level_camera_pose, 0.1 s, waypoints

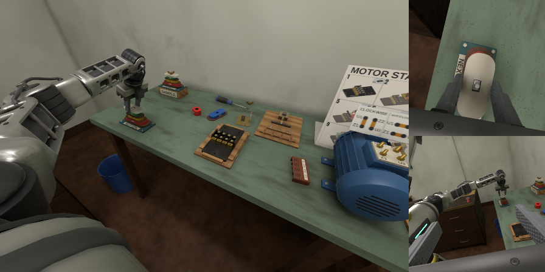R 299 32 94, -89 7 45, 45 3 89, 110. L -311 321 602, -35 92 20, 51 1 86, 41. Base. Head 33 39. Camera 412, 0 63 78, 100 0 0
R575508273411507545545503589110 L422580401465592520551501586041 B500500500 E500500

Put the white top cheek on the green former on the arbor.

R575508274 L422582401465592520550501586031 B501500500
